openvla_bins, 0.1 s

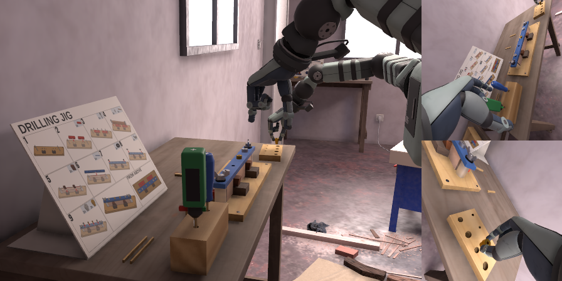R 243 -9 1617, 0 97 23, -100 1 -6, 4, tips 12 27 105, 13 51 106, 5 37 57, -8 34 51. L 105 -38 796, -1 97 24, 69 18 -70, 48, tips 13 2 105, 12 -80 106, 5 -36 62, -9 -34 55. Base. Camera 432, 0 -97 -23

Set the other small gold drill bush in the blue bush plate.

122 122 112 128 128 128 0 128 128 128 128 128 128 128 128 128 128 128 128 128 128 128 128 128 128 150 128 128 128 128 128 128 128 128 128 128 128 128 128 128 128
